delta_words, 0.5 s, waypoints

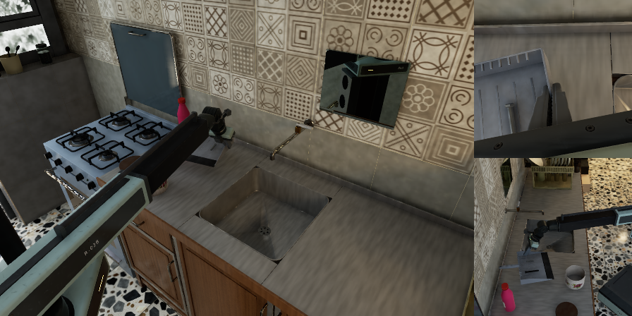R -71 830 1321, 21 86 46, 91 0 -41, 3. Camera 1816, -2 57 82, 100 4 0

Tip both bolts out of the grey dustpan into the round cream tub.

R up 58 tipaway 0 close 3
